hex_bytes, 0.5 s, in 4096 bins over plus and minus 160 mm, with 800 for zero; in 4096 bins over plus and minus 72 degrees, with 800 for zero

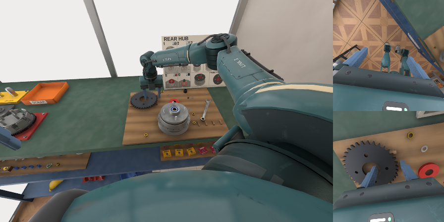R -78 451 539, 0 100 0, 98 0 18, 64. L -353 224 86, 0 100 0, 79 0 62, 110. Base. Head -38 47. Camera 485, 0 73 69, 100 0 0

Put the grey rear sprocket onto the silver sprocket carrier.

800800808800800800C4E800800800800800800000800800800800800
